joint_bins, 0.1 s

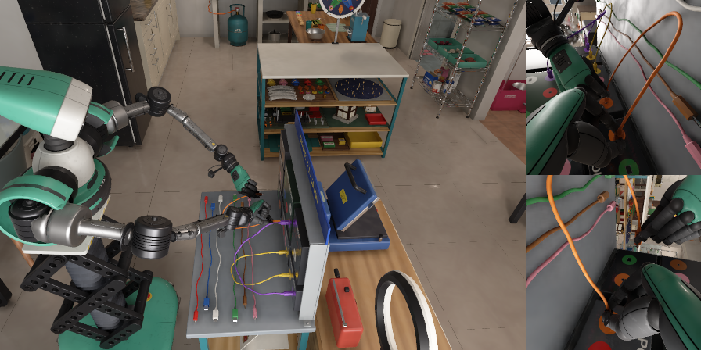R joints 89 11 -117 64 9 -7 26, 667 70 845, 79 2 -61, -2 100 1, 0, tips 15 38 124, 16 56 125, 7 44 67, -10 41 60, -22 40 54. L joints 93 56 -117 90 -17 7 37, 618 206 865, 77 1 -64, -2 100 0, 2, tips 15 -34 124, 16 -58 126, 7 -45 65, -10 -43 57, -21 -41 52. Torso joints 263. Base. Camera 568 -888 1840, 5 78 -62, 100 -5 2

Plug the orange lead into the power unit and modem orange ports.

128 128 128 128 128 128 128 0 127 129 128 128 127 127 128 128 128 128 128 128 128 128 128 128 128 128 128 128 128 128 0 128 128 128 128 128 128 128 128 128 128 128 128 128 128 128 128 128 128 128
